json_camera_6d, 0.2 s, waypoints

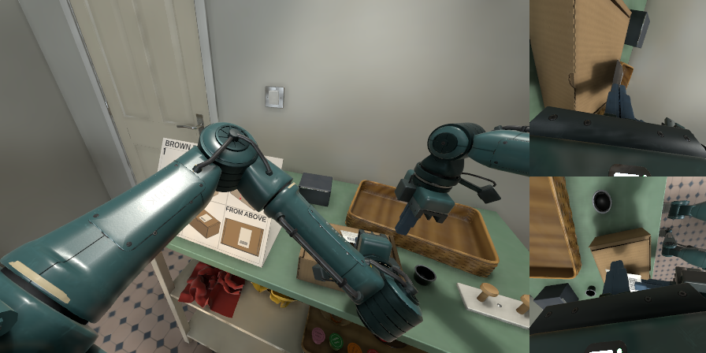R 309 116 468, -9 84 53, -27 49 -83, 0. L 217 154 475, 27 -8 96, 13 -98 -12, 0. Base. Camera 508, 0 -86 -51
{"right": {"position": [0.309, 0.116, 0.468], "rotation": [0.959, 0.216, -0.183, -0.269, 0.492, -0.828], "gripper": 0.000}, "left": {"position": [0.217, 0.154, 0.475], "rotation": [-0.953, -0.161, 0.257, 0.133, -0.984, -0.122], "gripper": 0.000}, "base": [0.000, 0.000, 0.000]}

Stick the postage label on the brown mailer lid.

{"right": {"position": [0.295, 0.118, 0.480], "rotation": [0.958, 0.206, -0.202, -0.277, 0.462, -0.843], "gripper": 0.000}, "left": {"position": [0.216, 0.169, 0.478], "rotation": [-0.952, -0.161, 0.259, 0.134, -0.984, -0.121], "gripper": 0.000}, "base": [0.000, 0.000, 0.000]}
